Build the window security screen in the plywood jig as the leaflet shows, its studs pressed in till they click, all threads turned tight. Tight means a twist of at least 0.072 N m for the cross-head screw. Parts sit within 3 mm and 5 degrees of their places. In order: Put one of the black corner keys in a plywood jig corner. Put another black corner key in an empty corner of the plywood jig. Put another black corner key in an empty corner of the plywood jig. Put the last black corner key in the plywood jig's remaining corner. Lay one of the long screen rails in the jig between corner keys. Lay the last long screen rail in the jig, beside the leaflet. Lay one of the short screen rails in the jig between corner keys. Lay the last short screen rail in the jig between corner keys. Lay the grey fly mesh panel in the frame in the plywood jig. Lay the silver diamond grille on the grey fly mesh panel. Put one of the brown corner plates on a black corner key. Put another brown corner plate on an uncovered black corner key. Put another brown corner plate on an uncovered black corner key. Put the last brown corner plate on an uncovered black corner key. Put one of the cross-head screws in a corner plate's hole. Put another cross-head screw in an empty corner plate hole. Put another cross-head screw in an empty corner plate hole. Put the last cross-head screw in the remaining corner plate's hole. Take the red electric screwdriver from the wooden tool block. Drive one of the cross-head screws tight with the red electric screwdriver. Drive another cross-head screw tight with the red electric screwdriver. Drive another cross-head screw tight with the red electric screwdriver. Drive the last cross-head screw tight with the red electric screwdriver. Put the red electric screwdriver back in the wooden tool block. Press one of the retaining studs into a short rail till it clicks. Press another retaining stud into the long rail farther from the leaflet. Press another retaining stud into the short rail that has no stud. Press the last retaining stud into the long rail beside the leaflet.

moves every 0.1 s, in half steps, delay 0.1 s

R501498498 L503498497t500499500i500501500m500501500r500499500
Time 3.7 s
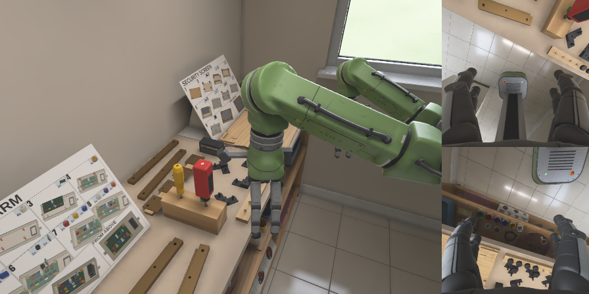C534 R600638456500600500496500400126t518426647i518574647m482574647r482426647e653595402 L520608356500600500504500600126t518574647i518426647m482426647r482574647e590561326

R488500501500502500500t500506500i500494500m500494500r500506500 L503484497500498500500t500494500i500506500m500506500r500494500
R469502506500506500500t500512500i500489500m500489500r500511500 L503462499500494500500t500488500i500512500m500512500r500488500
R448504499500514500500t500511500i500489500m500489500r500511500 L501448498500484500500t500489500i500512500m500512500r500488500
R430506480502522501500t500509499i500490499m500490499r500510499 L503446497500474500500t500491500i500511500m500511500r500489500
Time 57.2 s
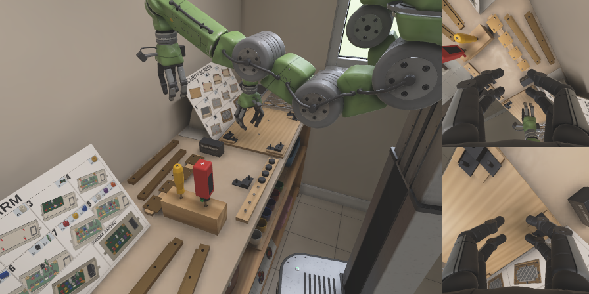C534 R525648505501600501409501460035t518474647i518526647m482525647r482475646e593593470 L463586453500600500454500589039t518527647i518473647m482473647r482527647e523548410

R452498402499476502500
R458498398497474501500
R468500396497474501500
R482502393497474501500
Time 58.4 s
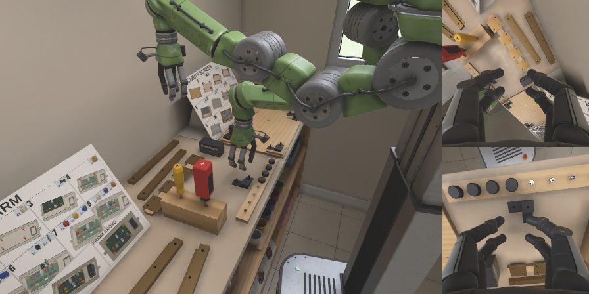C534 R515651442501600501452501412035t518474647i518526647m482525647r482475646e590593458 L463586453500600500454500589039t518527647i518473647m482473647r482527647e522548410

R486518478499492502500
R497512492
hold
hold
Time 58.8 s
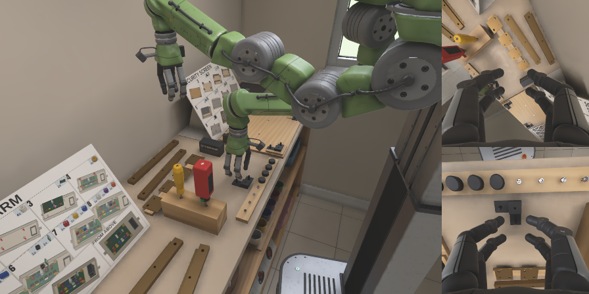C534 R512654439500600500456500410035t518474647i518526647m482525647r482475646e588594457 L463586453500600500454500589039t518527647i518473647m482473647r482527647e523548410

hold
hold
hold
hold
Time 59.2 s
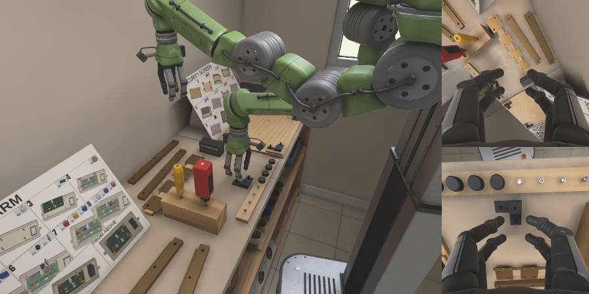C534 R512654439500600500455500410035t518474647i518526647m482525647r482475646e588594457 L463586453500600500454500589039t518527647i518473647m482473647r482527647e523548410

hold
hold
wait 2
R503502499
R503520499
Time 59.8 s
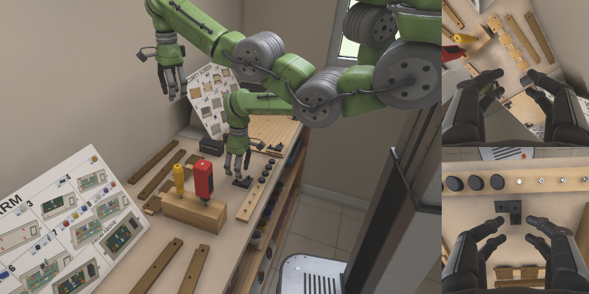C534 R512654439500600500455500410035t518474647i518526647m482525647r482475646e588594457 L463586453500600500454500589039t518527647i518473647m482473647r482527647e523548410

R502538496500498500500
R502536496
R503528499
R503520499
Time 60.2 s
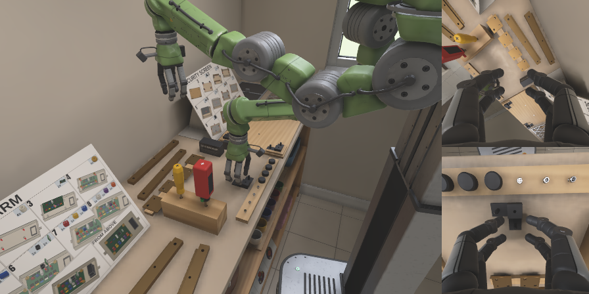C534 R512661439500600500456500410035t518474647i518526647m482525647r482475646e588597457 L463586453500600500454500589039t518527647i518473647m482473647r482527647e523548410

R503514499
R503510499
R503506499
R501502498
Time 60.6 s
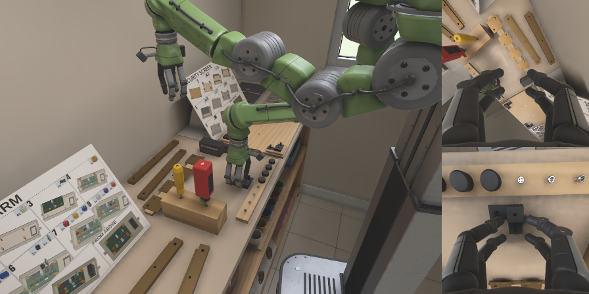C534 R513664439500600500456500410035t518474647i518526647m482525647r482475646e588598457 L463586453500600500454500589039t518527647i518473647m482473647r482527647e523548410

hold
R503500499
Rt500503500i500497500m500497500r500502500
Rt500505500i500495500m500495500r500504500
Rt500505500i500495500m500495500r500504500
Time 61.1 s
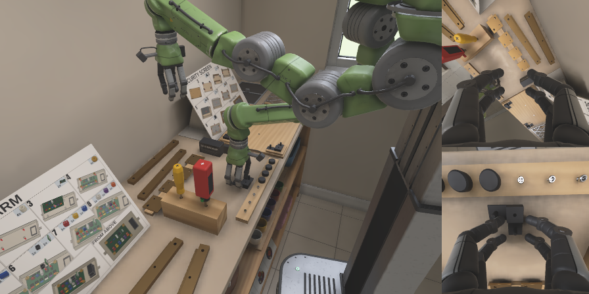C534 R513664439500600500456500410031t518477647i518524647m482523647r482476646e588598457 L463586453500600500454500589039t518527647i518473647m482473647r482527647e523548410

Rt500505500i500495500m500495500r500504500
Rt500505500i500495500m500495500r500504500
Rt500500499i500499500m500495500r500504500
Rt500499499m500495499r500504500
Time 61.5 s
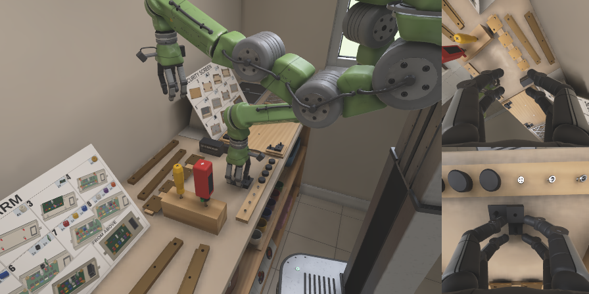C534 R513664439500600500456500410025t518480647i518521647m482517647r482481646e588598457 L463586453500600500454500589039t518527647i518473647m482473647r482527647e523548410

Rm500495499r500504500
Rm500495500r500504500
Rr500504500
Rt500499500m500496500r500504500
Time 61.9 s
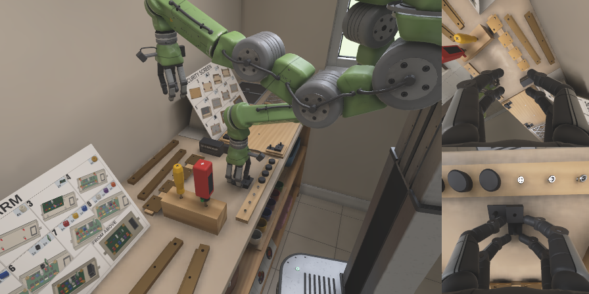C534 R513664439500600500456500410027t518478646i518521647m482512647r482486646e588598457 L463586453500600500454500589039t518527647i518473647m482473647r482527647e523548410

Rm500495500r500504500
Rm500495500r500504500
Rm500495500r500505500
Rm500496500r500505500
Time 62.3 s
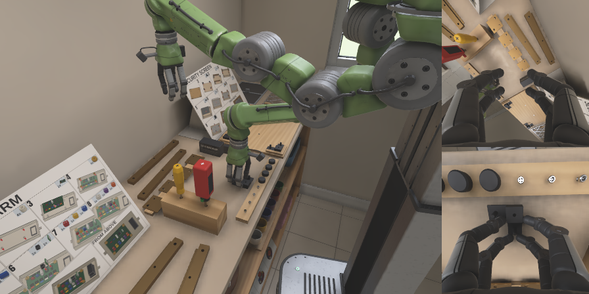C534 R513664439500600500456500410027t518477646i518521647m482507647r482490646e588598457 L463586453500600500454500589039t518527647i518473647m482473647r482527647e523548410

Rr500505500
Rt500503499i500494498m500496498r500504498
Rt500510497i500484494m500486493r500513493
Rt500500501i500498499m500498499r500502499
Rt500506498i500490497m500489495r500511495
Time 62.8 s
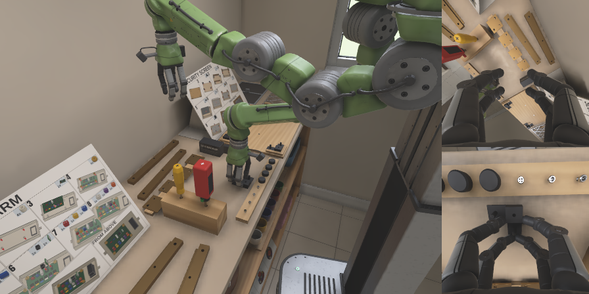C534 R513664439500600500456500410023t518479646i518518646m482505646r482493646e588598457 L463586453500600500454500589039t518527647i518473647m482473647r482527647e523548410

Rt500514495i500481493m500480490r500520490
Rt500519492i500475489m500474484r500526485
Rm500475485
Ri500475489m500475485
